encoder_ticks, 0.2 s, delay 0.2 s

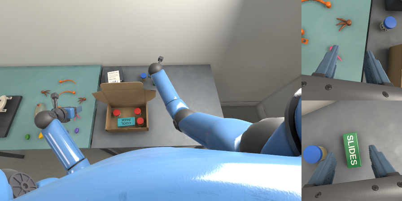R joints -11 22 64 -15 -64 -146, 654 -153 76, 43 -14 -89, -32 -95 0, 66. L joints 29 -7 111 21 -78 142, 476 344 147, 55 -9 -83, -16 -99 0, 51. Torso joints 787. Base. Camera 91 -11 892, 43 -8 -90, -18 -98 0
1921,2303,2780,1883,1322,386,66,2374,1972,3316,2284,1163,3669,51,787,0,0,2048

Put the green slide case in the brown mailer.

1927,2358,2611,1862,1431,424,66,2374,1972,3316,2284,1163,3669,51,787,0,0,2048
